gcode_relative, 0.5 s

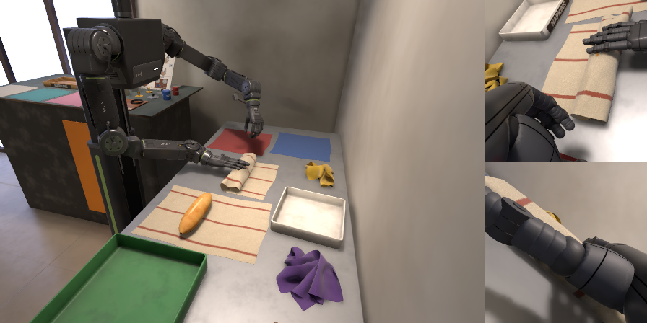R 482 -33 793, 55 0 -83, 83 0 55, 81, tips 103 1 27, 22 119 83, 4 132 82, -15 120 84, -34 104 70. L 500 152 912, -26 0 -97, -69 70 18, 32, tips 13 -17 104, 17 -61 105, 3 -62 106, -10 -63 102, -23 -64 92. Base. Camera 756 -965 1383, -21 85 -48, 97 26 3

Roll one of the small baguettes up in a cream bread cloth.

T1 G91 G1 X7.2 Y0.6 Z1.0 A-0.1 B0.5 C-0.1 S80.5
T2 G91 G1 X0.0 Y0.0 Z0.0 A0.0 B0.0 C0.0 S32.2
